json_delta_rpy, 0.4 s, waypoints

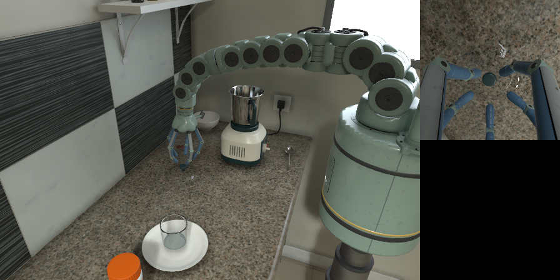R 675 -49 89, 8 -1 -100, -23 97 -2, 58, tips 0 -34 192, 33 -11 192, 21 29 191, -21 29 192, -33 -11 192. Camera 171 865 738, 34 -81 -48, -92 -39 0

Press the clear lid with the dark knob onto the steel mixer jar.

{"arm": {"position": {"x": 3.3, "y": -0.5, "z": -29.3}, "rotation": {"roll": 0.0, "pitch": -0.4, "yaw": 0.2}, "grip": 0.23, "thumb": {"thumb_x": 0.0, "thumb_y": 8.6, "thumb_z": 0.0}, "index": {"index_x": -8.3, "index_y": 3.1, "index_z": 0.0}, "middle": {"middle_x": -4.9, "middle_y": -6.6, "middle_z": 0.0}, "ring": {"ring_x": 4.9, "ring_y": -6.6, "ring_z": 0.0}, "little": {"little_x": 8.3, "little_y": 3.1, "little_z": 0.0}}}
